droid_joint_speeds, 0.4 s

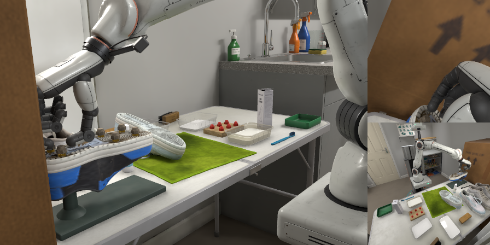R joints -44 15 94 25 45 -66, 456 530 862, 1 11 -99, 25 96 11, 9, tips 24 45 154, 25 88 157, 9 62 104, -14 57 93, -31 57 80. Torso joints 282. Base. Camera -164 844 1072, 66 -71 -24, -73 -68 -3

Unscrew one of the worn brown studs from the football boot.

[-0.22, -0.15, 0.19, -0.96, -0.47, 1.78, 0.94, 0.000, 0.000, 0.000, 0.000, 0.000, 0.000, 0.000, -0.001, 0.003, 0.000, 0.000, 0.000, 0.001, -0.001, 0.007, 0.000, 0.000, 0.000, 0.000]
